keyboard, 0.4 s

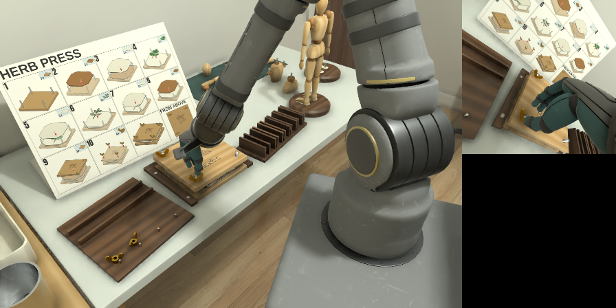R -90 503 608, 0 100 0, -51 0 86, 20, tips 13 23 105, 17 55 105, 3 56 105. Base. Camera 586, -2 61 79, 100 2 0

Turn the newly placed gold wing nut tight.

> a1 f5 w1 e14 x13 thumb 1 8 -3 index 0 -5 -2 middle 0 -2 -2
